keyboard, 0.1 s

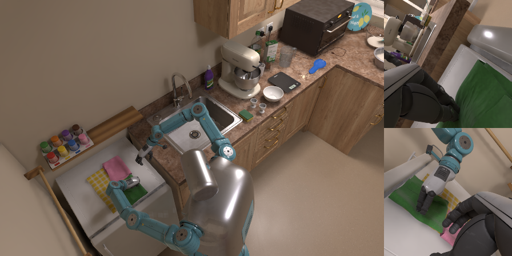R -379 1418 983, -10 100 0, -82 -8 -56, 45, tips 15 17 124, 21 77 125, 4 77 125. L -450 1528 878, -6 94 33, -78 17 -61, 0, tips 13 -43 125, 20 -48 125, 4 -48 126. Base. Camera 2399, -5 75 66, 100 6 0

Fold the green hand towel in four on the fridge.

L> d4 w3
